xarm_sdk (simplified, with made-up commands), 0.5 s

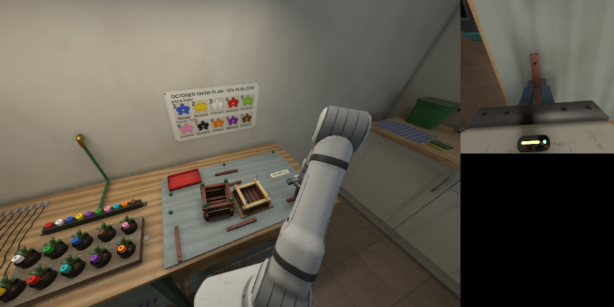R 424 -336 29, 0 0 -100, 100 8 0, 15. Camera 8 131 726, 77 -17 -62, -22 -98 0
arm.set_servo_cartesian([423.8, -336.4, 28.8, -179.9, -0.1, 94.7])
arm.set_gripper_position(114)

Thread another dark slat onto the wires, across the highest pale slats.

arm.set_servo_cartesian([421.6, -311.0, 118.5, -180.0, 0.0, 95.2])
arm.set_gripper_position(0)
